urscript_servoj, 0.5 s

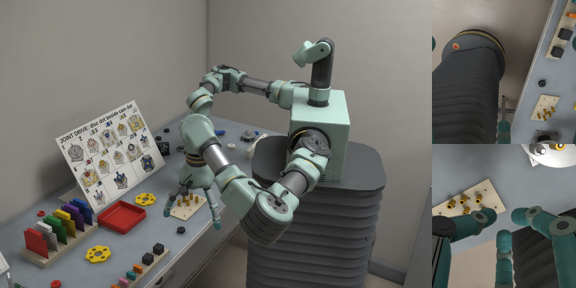R joints 92 26 -89 115 -124 111 40, 421 -74 143, 0 0 -100, -98 -22 0, 19, tips 0 -18 146, 15 9 146, -15 9 147. L joints 110 78 -82 124 -126 142 14, 331 391 268, 0 0 -100, 94 34 0, 142, tips 0 82 147, 71 -41 147, -71 -41 147. Torso joints 338. Base. Camera 118 1382 1004, 15 -87 -47, -99 -17 1
servoj([1.6074, 0.4606, -1.5503, 2.0100, -2.1633, 1.9399, 0.7026]) # right
rq_move(220) # right
set_thumb([0.000, -0.018, 0.146]) # right
set_index([0.015, 0.009, 0.146]) # right
set_middle([-0.015, 0.009, 0.147]) # right
servoj([1.9245, 1.3637, -1.4369, 2.1662, -2.1944, 2.4698, 0.2521]) # left
rq_move(0) # left
set_thumb([0.000, 0.082, 0.147]) # left
set_index([0.071, -0.041, 0.147]) # left
set_middle([-0.071, -0.041, 0.147]) # left
set_torso([0.338])
set_base([0.000, 0.000, 0.0000])

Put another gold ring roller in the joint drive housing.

servoj([1.4797, 0.2676, -1.6170, 1.8858, -2.2716, 1.8563, 0.8080]) # right
rq_move(218) # right
set_index([0.016, 0.009, 0.146]) # right
set_middle([-0.016, 0.009, 0.147]) # right
servoj([1.9254, 1.3613, -1.4350, 2.1689, -2.1925, 2.4709, 0.2568]) # left
